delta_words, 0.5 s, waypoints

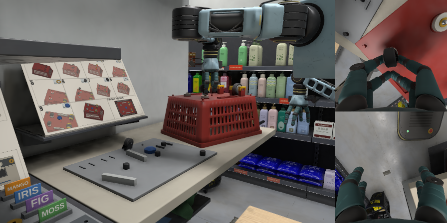R 650 257 1215, 0 100 0, -85 0 -52, 112, tips 19 -66 131, 19 66 131, -19 66 131, -19 -66 131. L 179 88 1052, 0 100 0, 0 0 100, 19, tips 18 18 130, 19 -17 130, -19 -5 125, -19 5 125. Base. Camera 303, 0 17 99, 100 0 0

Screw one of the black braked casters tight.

R right 0 L left 9 near 17 cw 60 close 15t500471485i500538476m500525483r500475483 B500500500
